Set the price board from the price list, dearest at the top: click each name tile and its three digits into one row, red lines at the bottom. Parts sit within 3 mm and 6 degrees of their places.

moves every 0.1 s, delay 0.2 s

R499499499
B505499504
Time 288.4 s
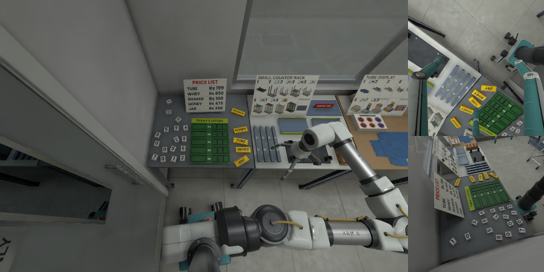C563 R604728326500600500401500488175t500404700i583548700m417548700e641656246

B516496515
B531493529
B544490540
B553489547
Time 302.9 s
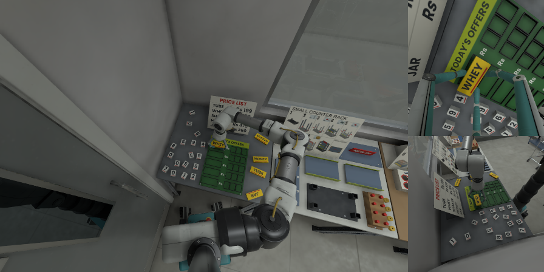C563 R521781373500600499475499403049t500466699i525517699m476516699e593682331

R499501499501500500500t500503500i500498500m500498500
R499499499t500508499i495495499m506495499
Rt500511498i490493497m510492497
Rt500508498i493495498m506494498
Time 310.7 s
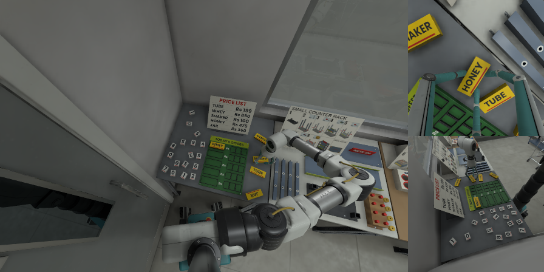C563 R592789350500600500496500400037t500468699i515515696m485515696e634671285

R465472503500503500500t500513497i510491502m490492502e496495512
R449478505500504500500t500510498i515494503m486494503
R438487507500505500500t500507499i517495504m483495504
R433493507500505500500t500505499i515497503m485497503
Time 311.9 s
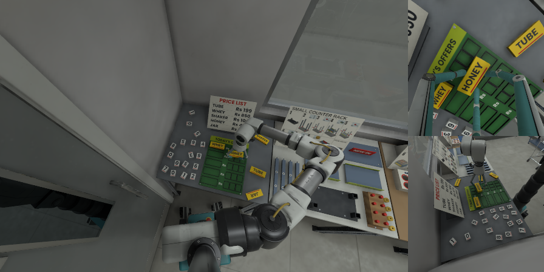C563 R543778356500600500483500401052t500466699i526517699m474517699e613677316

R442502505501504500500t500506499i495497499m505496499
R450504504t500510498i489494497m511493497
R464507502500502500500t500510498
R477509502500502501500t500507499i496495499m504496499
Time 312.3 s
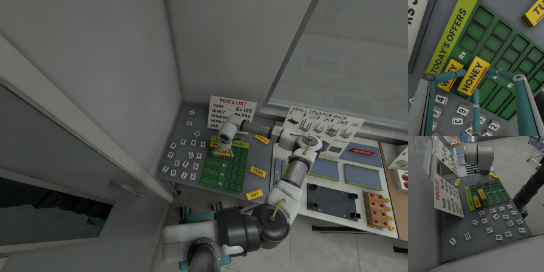C563 R522779358501600500478500402048t500467699i524517699m475516699e600681326

R488508500t500505499i502496500m497498500
R494506500t500503500i504496501m495498501
R497503499t500502500i505497501m494499501
Ri505498501
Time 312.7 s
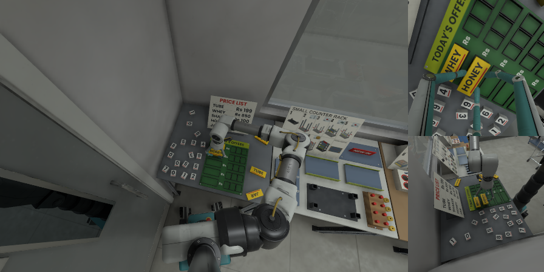C563 R517782359500600500476500403047t500467699i523516698m477516698e596684329

Rt500502499i504500500
hold
Rt500501500m498500501
Rt500505499i496497499m504497499
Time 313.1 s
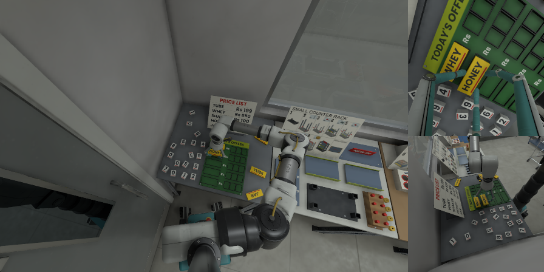C563 R516783359500600500476500403052t500466699i527517699m473516699e596684329

Rt500511498i489493497m511493497
R500502498500501499500t500517496i482489495m518489494
R500506498t500514497i487490496m513491496
R500509498t500509498i497494499m503494499
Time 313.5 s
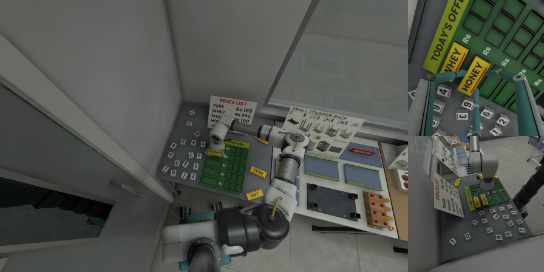C563 R516783359500600500476500403047t500467699i524516698m477515698e596684329

R500510498t500506499i502496500m498496500
R500508499t500502500i501499500m500499500
R500505499t500499500i499500500m500500499
Ri501500500m499500500
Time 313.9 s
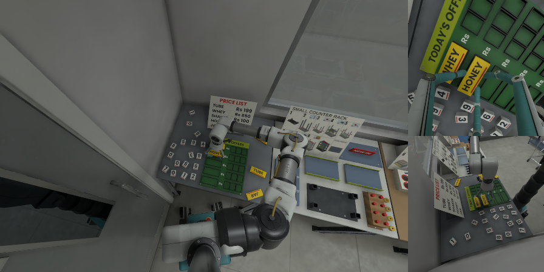C563 R517786359500600500475500403044t500467699i520515698m479516698e595686329

R499498499t500499500i502501500m498501500
R499490499t500498500m498501500
R498484497t500495500i507503501m493503501
R497484489t500494500i510503501m491503501e506491499
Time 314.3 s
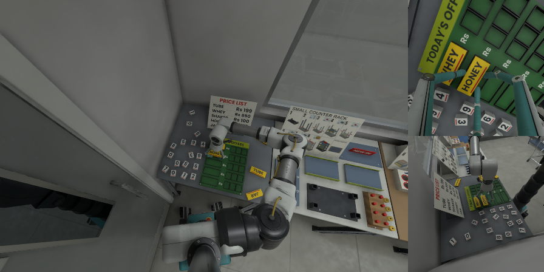C563 R517786359500600500475500403047t500465699i521517698m478517697e595686329

R495490480t500497500i510503501m491502501
R494497477t500501500m494501501
R495502480t500501500i503500501
R497509487i502500501m498500501
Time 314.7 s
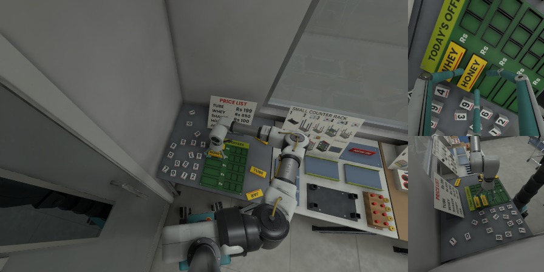C563 R516783355500600500475500403064t500459699i531520699m469520698e596684329

R498514493
R498518497
R499520498500500500500t500500501
R499520498
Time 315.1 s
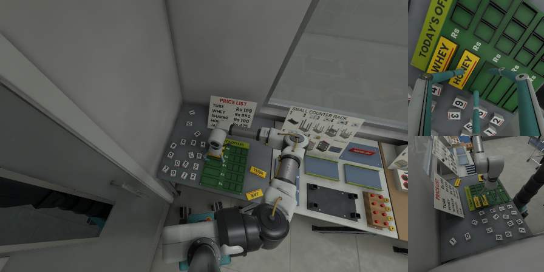C563 R515785352500600501475501403066t500461698i534520700m466520700e596685329

hold
Rt500498503
Rt500497504
Rt500496504
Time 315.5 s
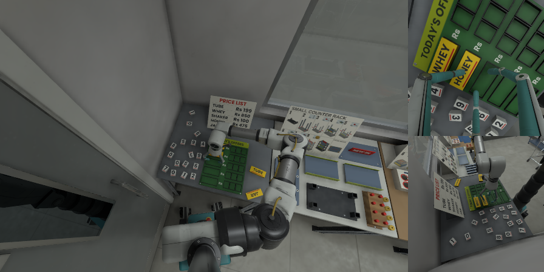C563 R515786355501600505474505403065t500463697i534520700m466520700e595686330

Rt500496505
R499516497t500495505
R499508497
R499500496t500494504
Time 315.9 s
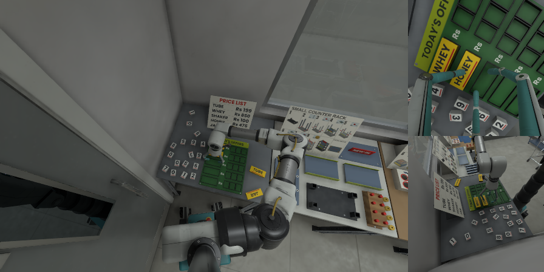C563 R515785355501600506474506404065t500463699i534520700m466520700e595686331

R503491494494497501500
R508485489494496501500t500496501
R520483480496494501500
R530484469498492500500t500502498
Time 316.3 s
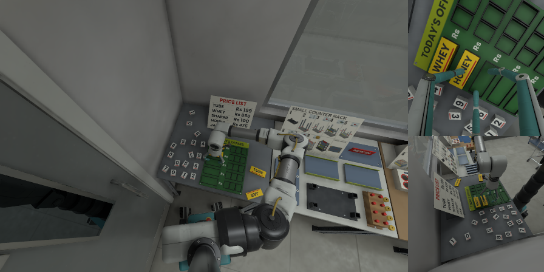C563 R515784352501600503476503403068t500458703i534520700m466520700e597685328

R540489459499490500500t500503498e543485470
R545494454499489500500t500503498e546485464
R547497452499488500500e547485459
R548498450499488500500
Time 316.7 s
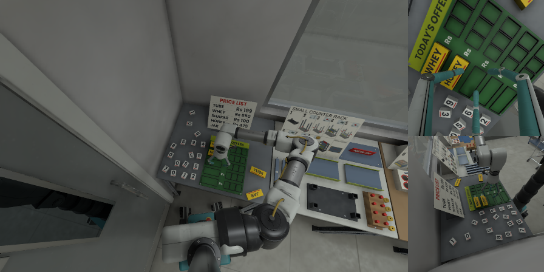C563 R525780342501600501484501401067t500460700i534520700m466520700e609680320

R548498450500487500500
R549499450499487500500
R549499450499488499500
R548499450499488499500
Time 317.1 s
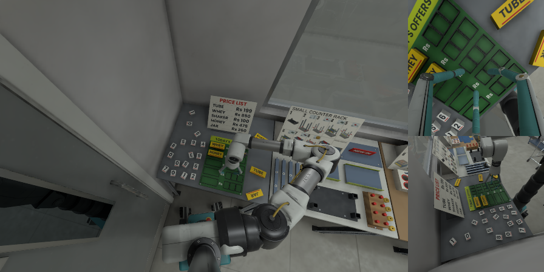C563 R540779327500600501498501400066t500461700i534520700m466520700e623676305

R548499450500488499500
R547499450500488500500
R547500451500488500500
R545501453500488500500
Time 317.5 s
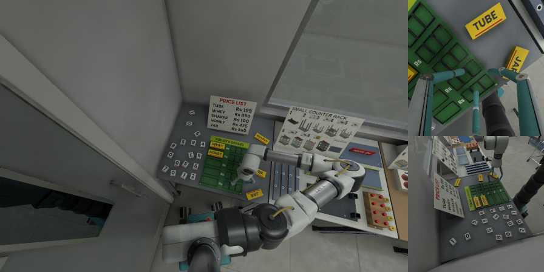C563 R556779312500600501511501401066t500461700i534520700m466520700e634671285

R539504459499490499500
R532509466499491499500
R522512476500493499500
R513514486500495500500
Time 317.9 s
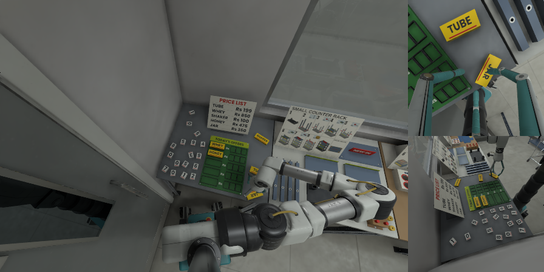C563 R570780299500600500523500403066t500461700i534520700m466520700e640663266

R506511492
R502508497
hold
hold
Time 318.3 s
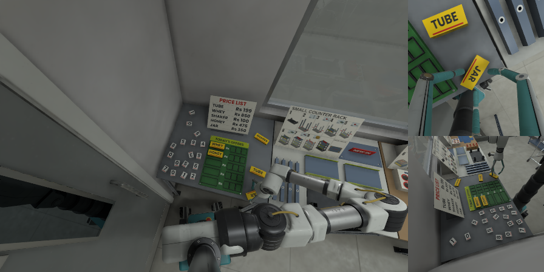C563 R574784294500600500528500404066t500461700i534520700m466520700e640662262

hold
hold
R499504499
R499509499
R499512499500499500500
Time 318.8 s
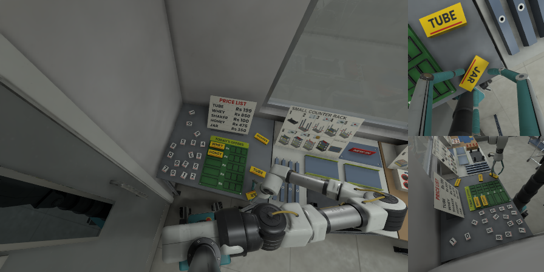C563 R575785294500600500528500404066t500461700i534520700m466520700e640663263

R499512499
R499509499
R499505499t500503500i498498500m502498500
R500502499t500505500i496497500m504497500
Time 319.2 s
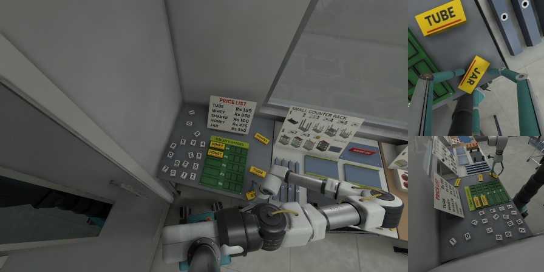C563 R575789294500600500529500404066t500461700i534520700m466520700e640664265

R501500499t500505500i496497500m504497500
R501498499t500502500i498499500m502499500
R500495499t500513497i485491496m515492496
R499490500t500523494i472484492m527485492
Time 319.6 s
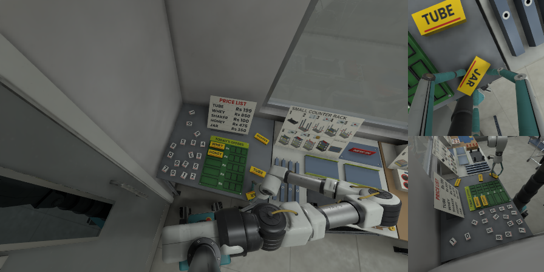C563 R575790294500600500529500404057t500465700i531517700m469517700e640664265

R498483500500498500500t500525493i471483490m529482490
R494476502500490500500t500517496i489487496m511487496
R488471507500480500500t500512498i507490501m493491501
R477473516500469500500t500509498i515493503m486493503
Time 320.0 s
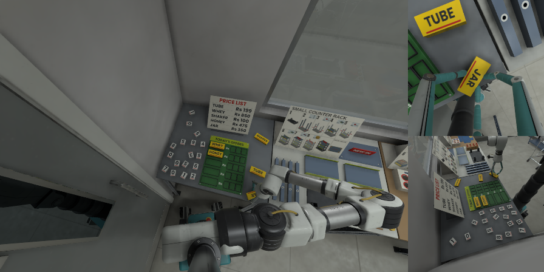C563 R575787294500600500530500405033t500468699i511515696m488515695e640663263

R467479524500462500500t500507499i508497502m492497502
R459487530500457500500t500505499i506500501m494500501
R456492534500455500500t500503500i503502500m496502500e484520558
R455496535500455500500i507499501m493499501e480518562
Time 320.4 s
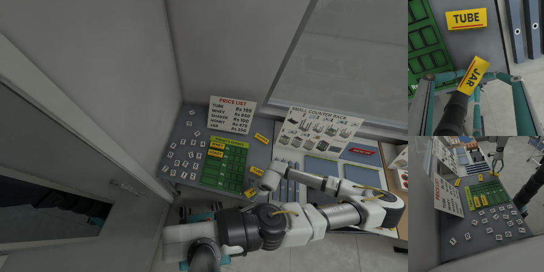C563 R568779299500600500559500419042t500466699i519515698m481515698e639665271

R456498534500455500500i507499501m494499501
R457499533500455500500t500501500i505499501m495500501
R458499533500455500500i503500500m496500500
R458498533500455500500
